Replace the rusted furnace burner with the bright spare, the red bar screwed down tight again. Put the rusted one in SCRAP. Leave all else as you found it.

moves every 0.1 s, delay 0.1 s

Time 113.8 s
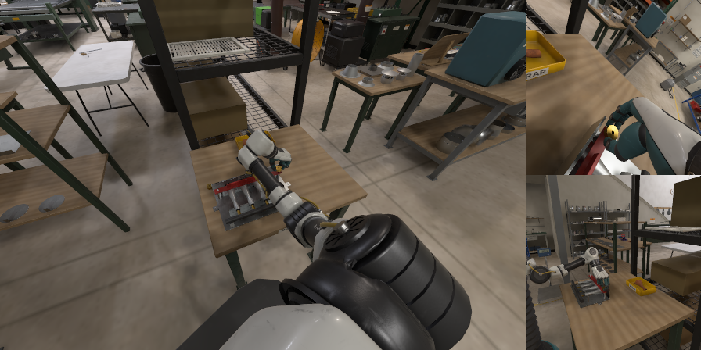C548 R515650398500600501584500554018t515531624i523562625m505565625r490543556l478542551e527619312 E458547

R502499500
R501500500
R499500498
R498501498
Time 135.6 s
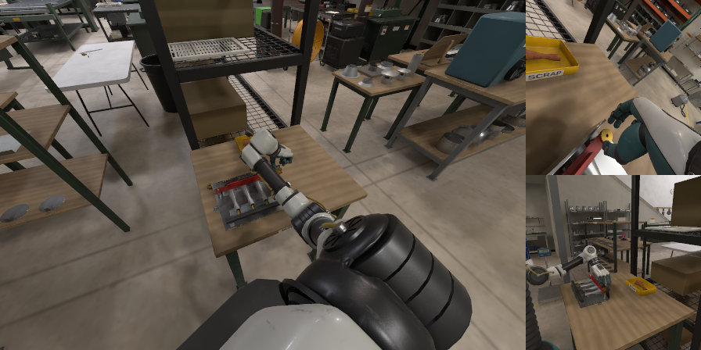C548 R515647399500600500574500567032t515524624i524571626m506571625r490540565l478539559e533619312 E458547

R501513498500508499500
R500513499500505499500
R500508499500502500500
hold
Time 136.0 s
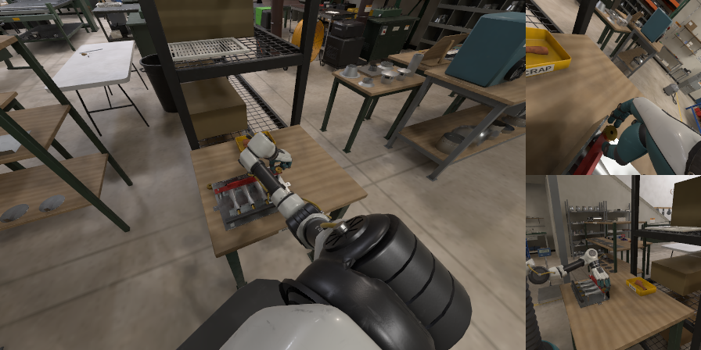C548 R515653399500600500581500559034t515523624i524571626m506571625r490540566l478539559e529620311 E458547

hold
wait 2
Rt500505500i500494500m500495500
hold
Rt500505500i500494500m500495500
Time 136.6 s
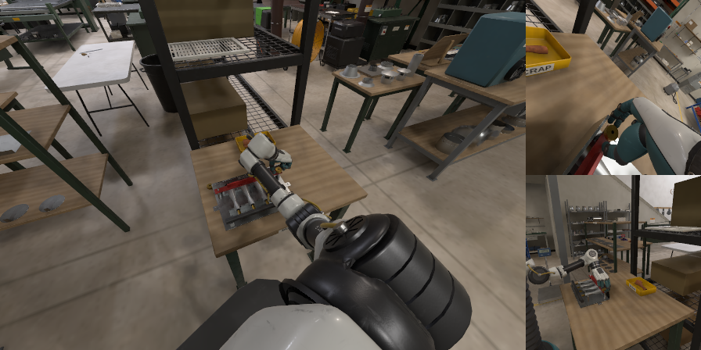C548 R516653399500600500581500559032t515523624i524570626m506570625r490540566l478539559e529620311 E458547

Rt500504500i500494500m500495500
Rt500504500i500499500m500495500
Rt500504499i499496499m500498499
Rt501517495i498490497m500493497r500500498l501500498
Rt503528489i498485495m499488494r500500497
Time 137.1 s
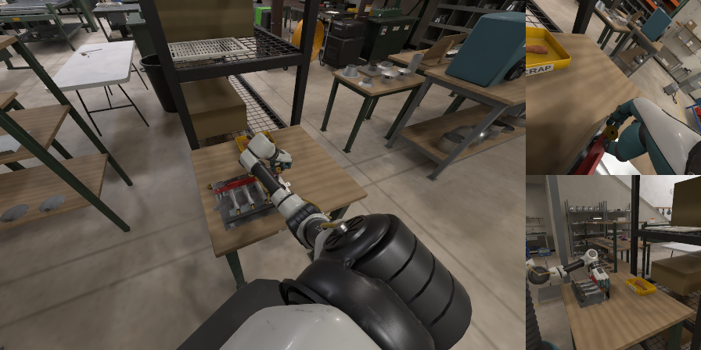C548 R516653399500600500581500559022t515528625i524565626m506565626r490540566l478539559e529620311 E458547

Rt502522492i498487495m499490495l501501497
Rt503523492i498486495m499488495r500500497
R500497499500502500500t503523492r500500497l501500498
R500497498500507500500t503524492l500500498
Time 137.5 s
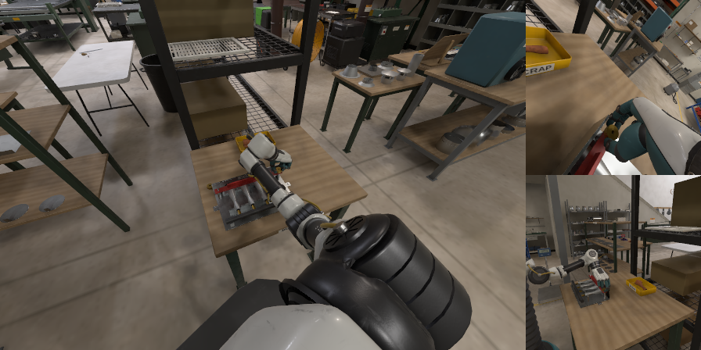C548 R516653399500600500581500559019t515530624i524563625m505564625r490540563l479540557e529620311 E458547

R499497498500512500500t503525491i497486496r500500497l500500498
R499497498500516500500t504528489i497484495m500486495l500500498
R500497498500517500500t506531487i496483494m500485494r500501497l500501498
R500498498500518500500i496482493m500484493r500501497l500501498
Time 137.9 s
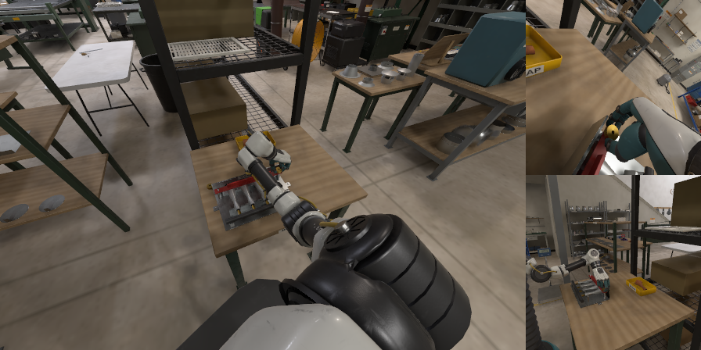C548 R515653398500600500588500547018t512531624i525563626m506565625r490540560l479540554e525618313 E458547

R500498498500518500500t509531487l500501498
R500497497500517500500r500501498l500501498
R500497497500515500500t512531487
R500498497500510500500
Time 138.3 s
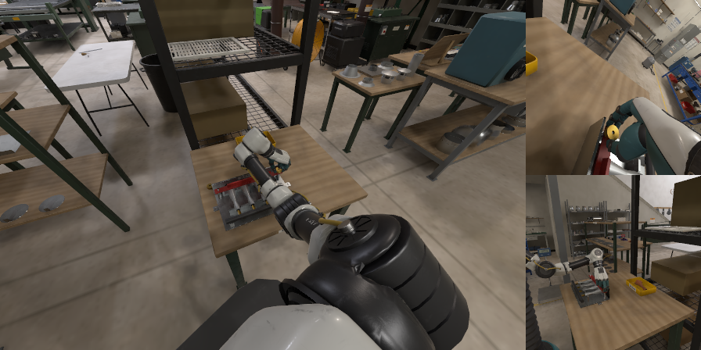C548 R516653399500600500597500524018t509531623i524562625m507565625r490541557l478541552e519615316 E458547

R500498497500505500500t514532486m499483492r499502499
hold
hold
Rt508517495i498491497m499491497r500499500
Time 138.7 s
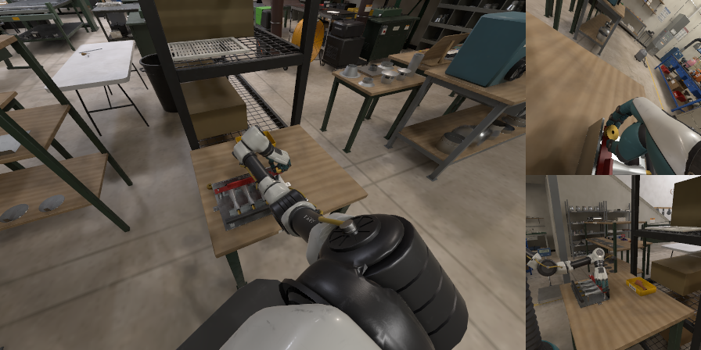C548 R516653398500600500599500516018t510531624i524562625m507565625r490543556l478542551e517613318 E458547

Rt499500500i500499500m499500500
Rt500498500i500502500m500502500
Rt500496500i500504500m500504500
Rt502492500i500509500m500508500r500500502l500499501
Rt504493501i499509500m499506500r500499504l501497503
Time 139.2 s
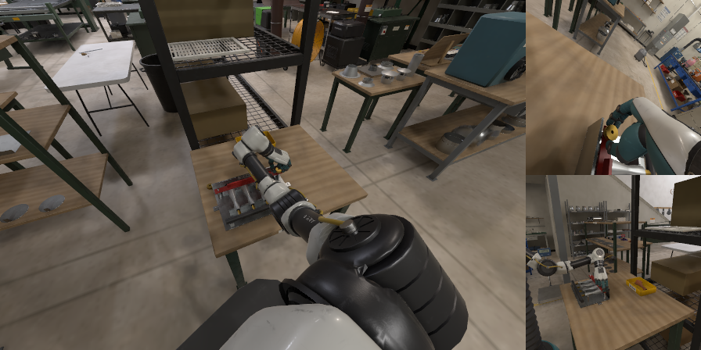C548 R516653398500600500599500515025t509527624i524566626m507568625r490542556l478542551e517613318 E458547

Rt505496501i499506500m499502500l501498505
Ri499501500r500499506
R500498499500498500500i500499500l500500502
R500498499500493500500r500499504l500500502
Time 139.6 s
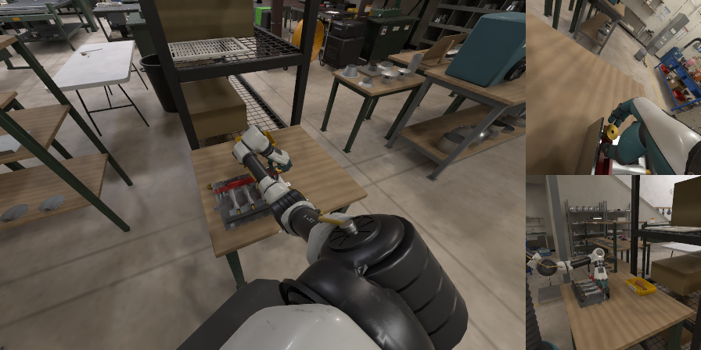C548 R516653399500600500599500516035t514522625i523572626m506572625r490541562l479539556e517613318 E458547

R500498498500488500500t501500500r500500502
R500498498500484500500r500500502l500500502
R500498498500482500500r500500502
R500498498500481500500l501500502
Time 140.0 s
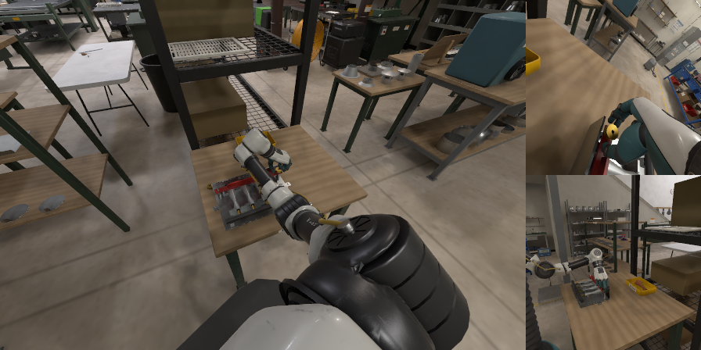C548 R515653399500600500594500533035t515522625i524572626m506571625r490540565l478539558e520616316 E458547

R500498499501483500500
R500498499501485500500
R500498499500488500500l500500501
R500498499500492500500
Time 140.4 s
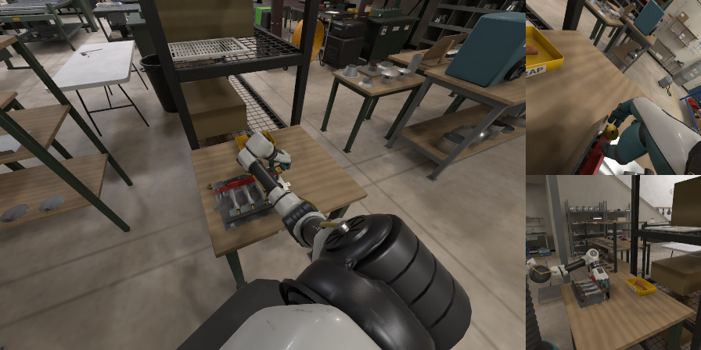C548 R515653399500600500584500554035t515522625i524572626m506571625r490540566l479539559e526619312 E458547

R500498499500496500500
hold
hold
Rt500506500i500494500m500495500
hold
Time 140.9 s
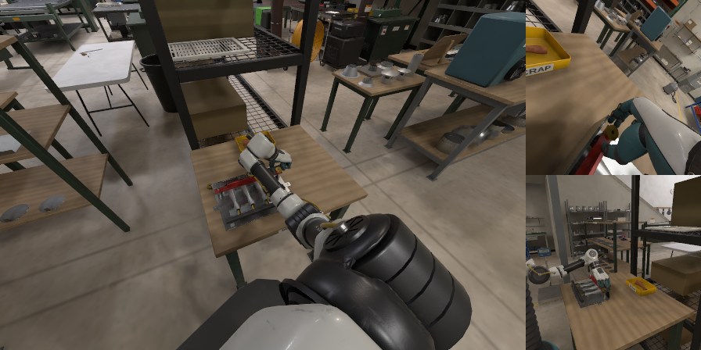C548 R515653399500600500581500558035t515522625i524572626m506571625r490540566l479539560e528620311 E458547

Rt500506500i500494500m500495500
Rt500506500i500494500m500495500
Rt500505500i500494500m500499500
Rt500505499i499496499m500497499
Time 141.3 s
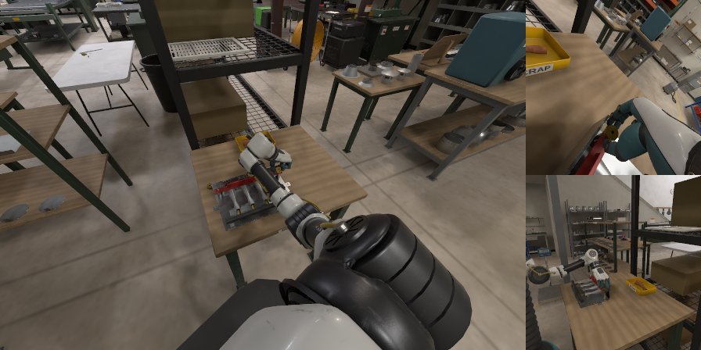C548 R516653399500600500581500558023t515528625i524565626m506567626r490540566l479539560e528620311 E458547

Rt502518494i498492497m500491496r500500498l500500498
Rt503529488i498486494m499485493r500500497l501500497
Rt503523491i498488496m499488495
Rt503524491i498487496m500487495r500500497l501501497
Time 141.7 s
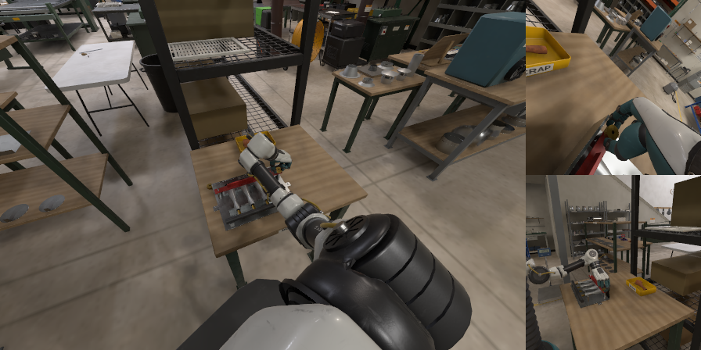C548 R515653399500600500581500558018t515531624i524563625m506565625r490540564l479539558e528620311 E458547

Rm500487495r500500497
R500497498500506500500t503525491l500500498
R500497498500512500500i498487496m500486495r500500497l500500498
R500498498500516500500t503527489i497485495l500500498
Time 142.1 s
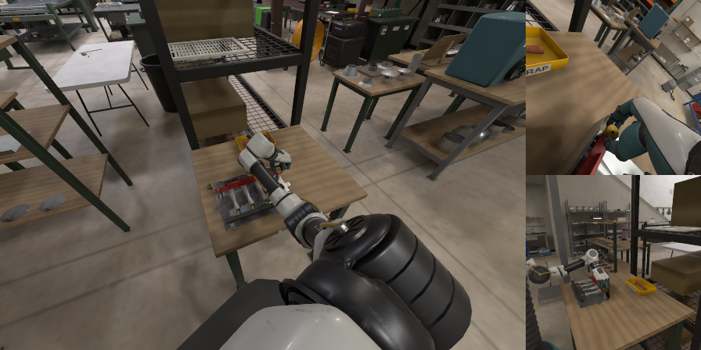C548 R515653399500600500584500554018t514531624i524563625m506565625r490540561l479540555e528620312 E458547

R500498498500517500500t505531487i497484494m499484493r500501497l500501498
R500498498500518500500t507533486i497484494m499482492l500501498
R501497497500518500500r500501498l500501498
R501497497500517500500t510532486r500501498
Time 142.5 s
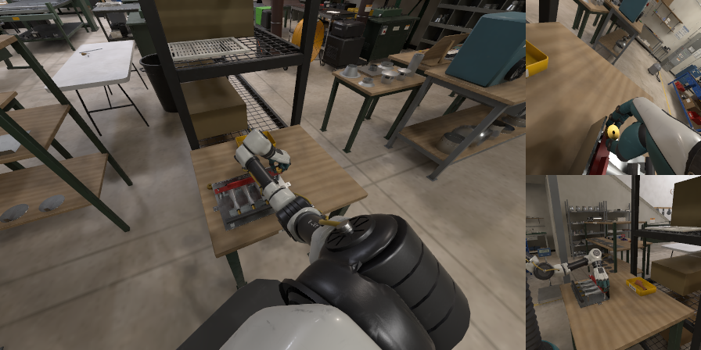C548 R515653399500600500594500533017t510531624i525561625m506565625r490541558l478541552e522617314 E458547

R500497497500515500500t512532486l500501499
R500497496500510500500
R500497496500505500500t514533486r499501499
R500497497
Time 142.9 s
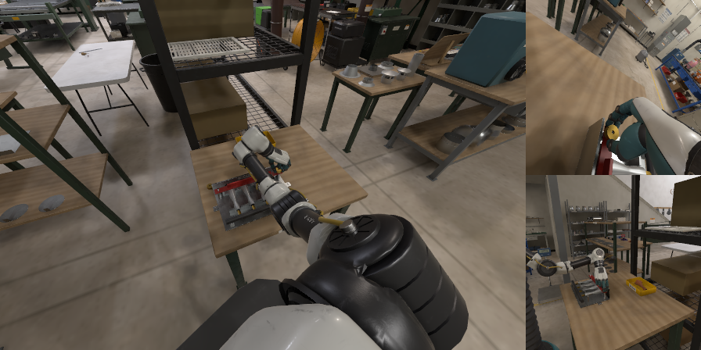C548 R516653398500600500599500517017t509531624i526562625m508565625r490542556l478542551e518613317 E458547

Rt515533486i495484494r499502499
hold
Rt509517495i498492498m498491497r500501500
Rt499500500i501499500m500499500r500499500
Rt500498500i501501500m500502500
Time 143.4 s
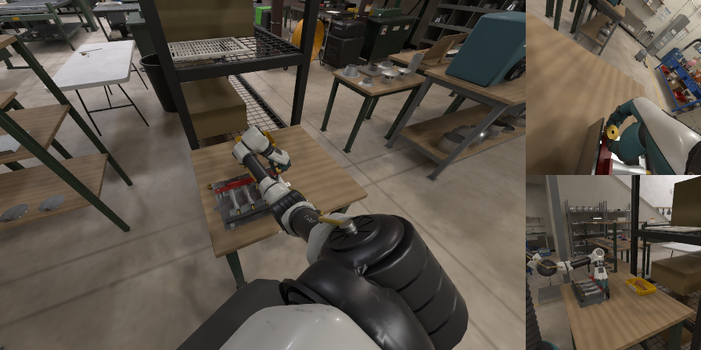C548 R516653398500600500599500516018t509531624i524562626m507565625r490543556l478542551e517613318 E458547

R500498498t500496500i500504500m501504500
Rt502490499i500510499m500510499r500499502l500499501
Rt504489500i500512499m499510500r500498506l501498505
Rt504492501i499508500m499505500r500500505l500499503
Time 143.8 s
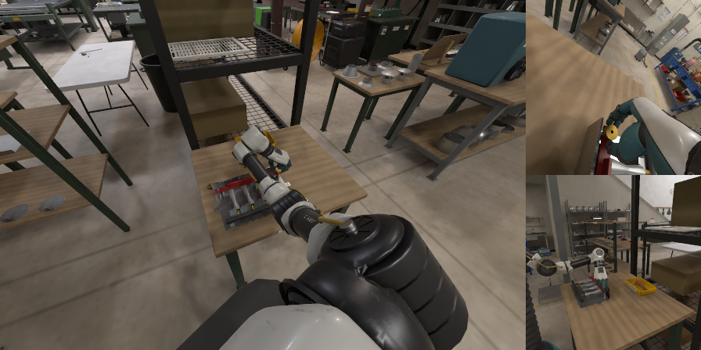C548 R516653398500600500599500516027t509526624i526567626m508570625r490542556l478542551e517613318 E458547

Rt504497501i498503500m499500500r500499503l501498504
R500497499500497500500t502500500r500500502l501498503
R500496499500493500500t502501500i499499500r500500502
R500492498500487500500r500500502l500500502
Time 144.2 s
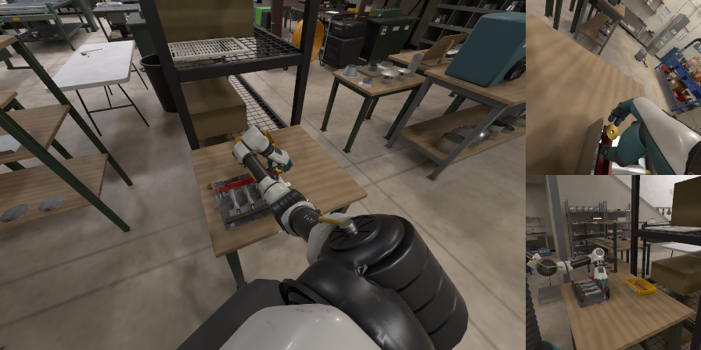C548 R516653399500600500599500517041t514519624i524575625m507575625r490540561l479539556e518613318 E458547

R500487498500483500500r500500502l500500502
R499482498500481500500r500500502
R497480498501480500500r500500502
R487482496503481500500r500500502l500501501
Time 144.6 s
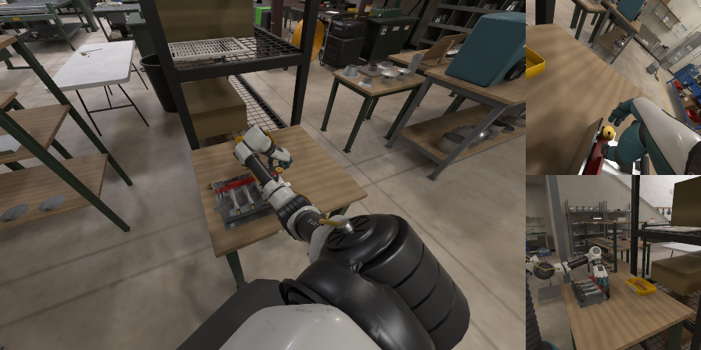C548 R515649398500600500593500538040t515519624i524574625m506574625r490541564l478538559e523616315 E458547

R473485493505483501500
R458489491508484501500
R449490489510483501500
R444492488510483502500
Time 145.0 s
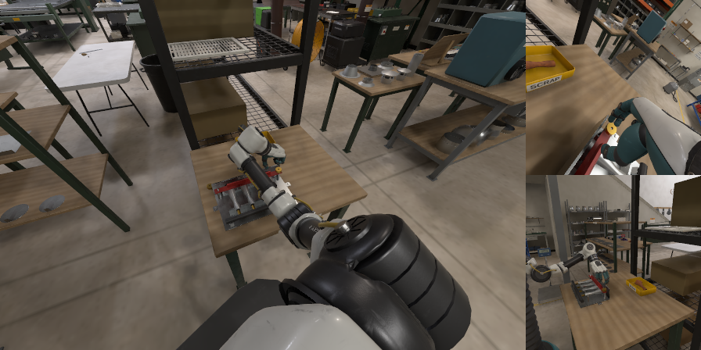C548 R505643397499600506580497560040t515519624i524574625m506574625r490541566l478539560e521620310 E458547

R443493488509483502500
R443494490507482501500
R442496490503481500500
R442498490499481498500
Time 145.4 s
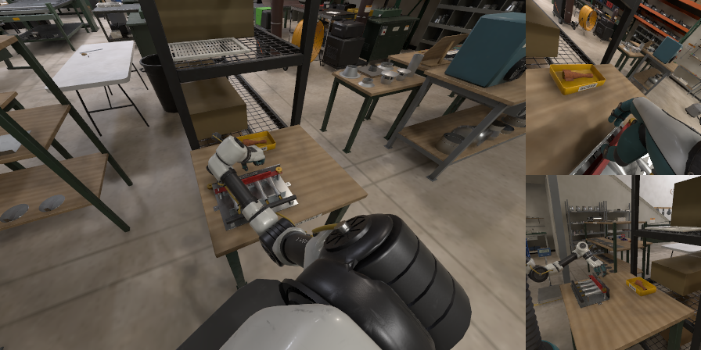C548 R483641393494598518563490577040t515519624i524574625m506574625r490541566l478539560e509624301 E458547

R444501491496482497500
R445503492494482496500
R447504492492482495500
R450509492492484495500
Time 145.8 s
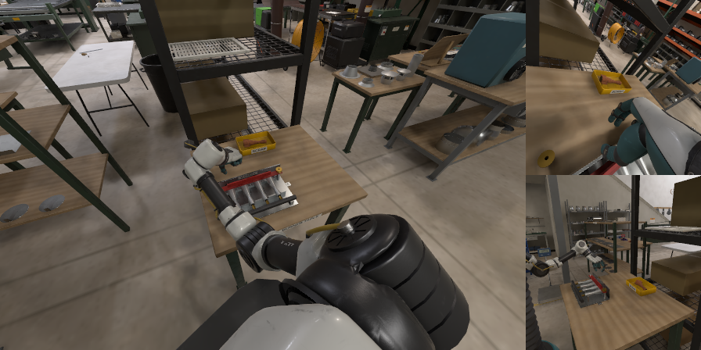C548 R460642390494599511541492591040t515519624i524574625m506574625r490541566l478539560e494620297 E458547

R454518493493487496500
R463524494495491497500
R476524495498495499500
R487519496
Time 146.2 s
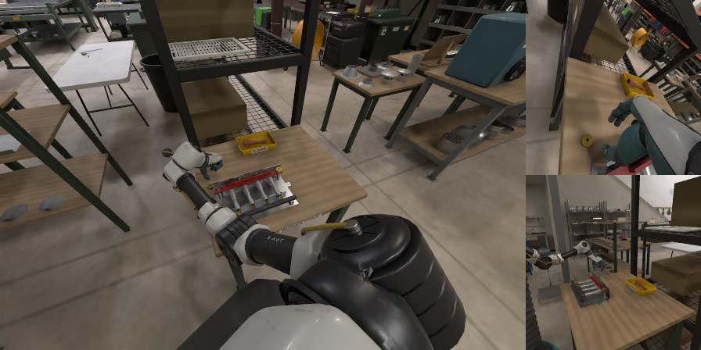C548 R441649387500600501522499597040t515519624i524574625m506574625r490541566l478539560e484613299 E458547

R494511498
R497503499500500500500
R499500498
hold
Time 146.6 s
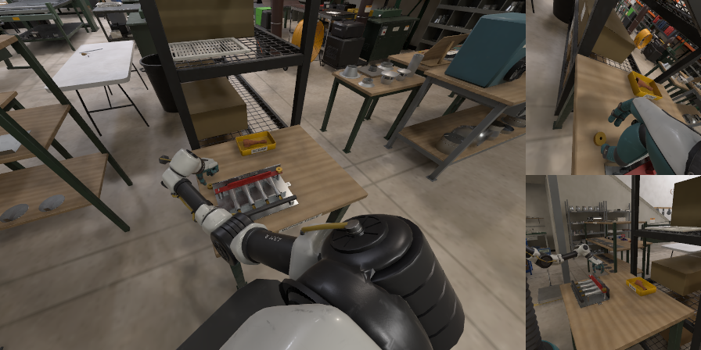C548 R437655386500600500521500598040t515519624i524574625m506574625r490541566l478539560e482611299 E458547

hold
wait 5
R501498498
hold
hold
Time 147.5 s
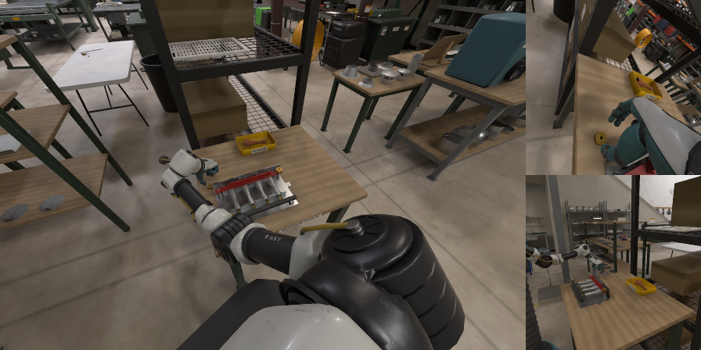C548 R437655386500600500521500598040t515519624i524574625m506574625r490541566l478539560e482611298 E458547

hold
R501508499
R502519498
R502524498
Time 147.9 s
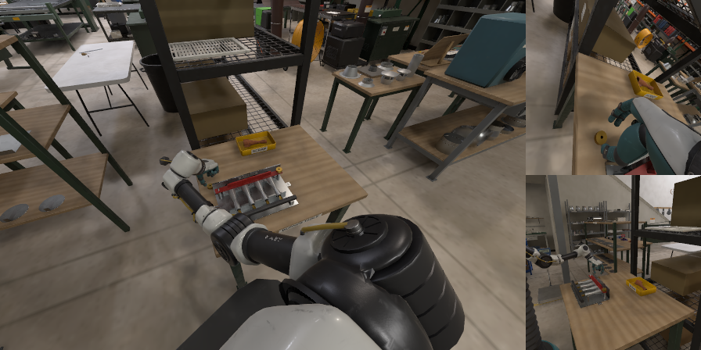C548 R438657386500600500521500598040t515519624i524574625m506574625r490541566l478539560e482612298 E458547

R501519499
R500514499
R500510499
R500506499
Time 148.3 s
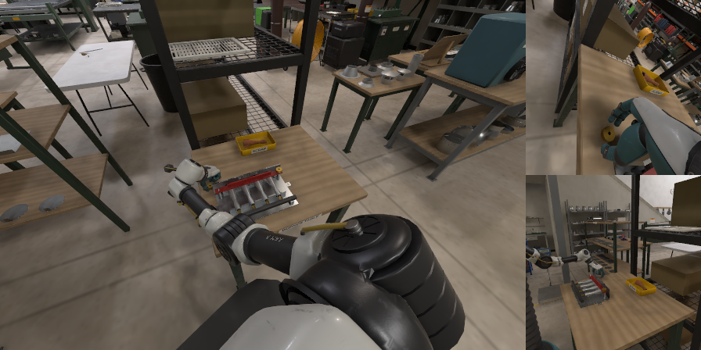C548 R438666386500600500521500598040t515519624i524574625m506574625r490541566l478539560e483612298 E458547

hold
R500499498
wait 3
Rt500505500i500495500m500495500
hold
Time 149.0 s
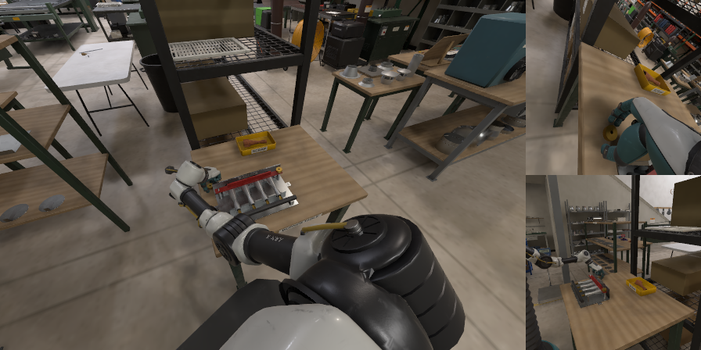C548 R438667386500600500521500598040t515519624i524574625m506574625r490541566l478539560e483612298 E458547

Rt500505500i500495500m500495500
Rt500505500i500495500m500495500
Rt500504500i500495500m500495500
Rt500504500i500495500m500495500
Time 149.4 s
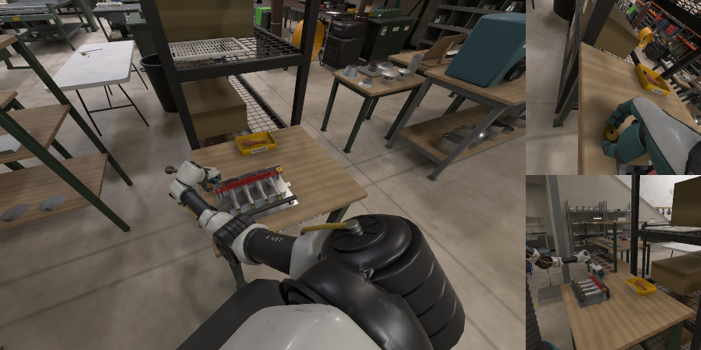C548 R438667386500600500521500598028t515525624i524568625m506568625r490541566l478539560e483612298 E458547

Rt500505500i500495500m500495500
Rt500501500i500499500m500499500
Rt501511497i499496499m500496498r500500499l501500499
R500499499t502522493i498491497m499491496r500500497l501500497
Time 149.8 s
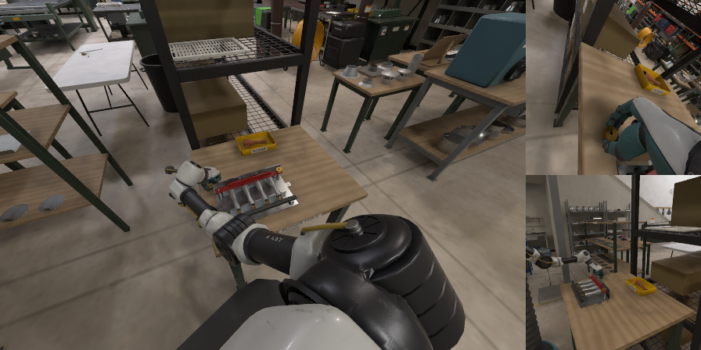C548 R438667386500600500521500598023t515527625i524564626m506565626r490541566l478539560e483612298 E458547

Rt503529489i498486495m499487494
Rt502527490r500500497
R500497499t502527490i498485495m500486494r500500497l501500498
R500490499l501501498
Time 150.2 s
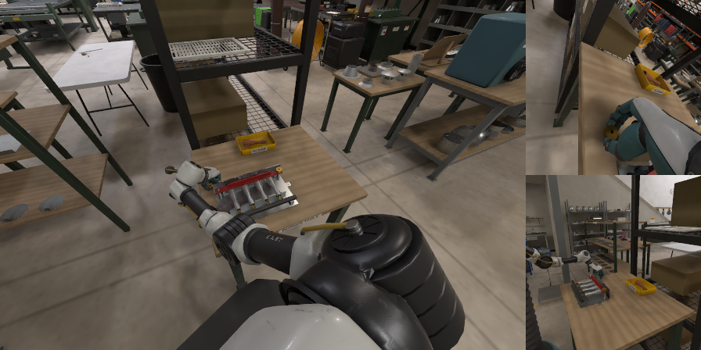C548 R438667386500600500521500598018t515530624i524563625m506564625r490540563l479539557e483612299 E458547

R500480499500501500500r500500497l501501498
R500467498500503500500r500500497l500500498
R500458498500506500500
R501457497500509500500r500501497l500500498
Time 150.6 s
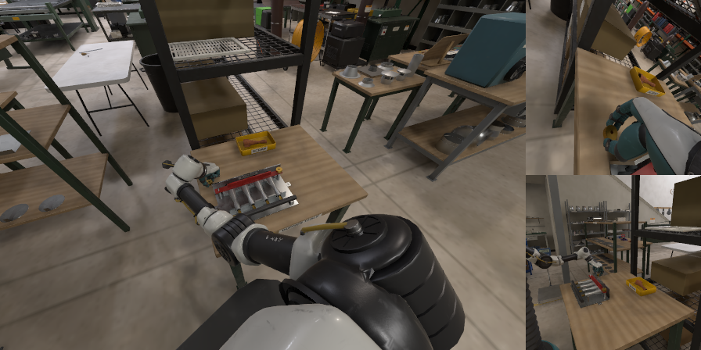C548 R438658386500600500523500597018t515530624i524563625m506563625r490540559l479540554e483612298 E458547

R503461495500511500500
R507472491500514500500
R510481488500517500500t503527489r500501499l500501499
R512491485500518499500
